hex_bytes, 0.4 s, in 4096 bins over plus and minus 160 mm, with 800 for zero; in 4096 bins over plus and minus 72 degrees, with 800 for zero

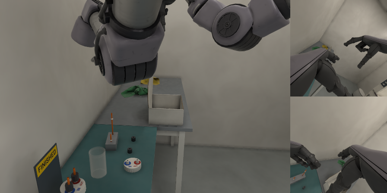R 35 12 885, -14 97 20, -55 -24 80, 96, tips 15 -12 123, 26 105 124, 5 106 125, -11 40 66, -27 37 60. L -12 71 805, 94 28 21, 22 0 -98, 96, tips 15 12 123, 26 -105 124, 5 -106 125, -16 -106 122, -40 -102 103. Base. Camera 594, 0 33 94, 100 0 0

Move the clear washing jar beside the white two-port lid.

80080080080080080000080080080080080080080080080080080080080080080080080080080080080000080080080080080080080080080080080080080080080088D1C5988
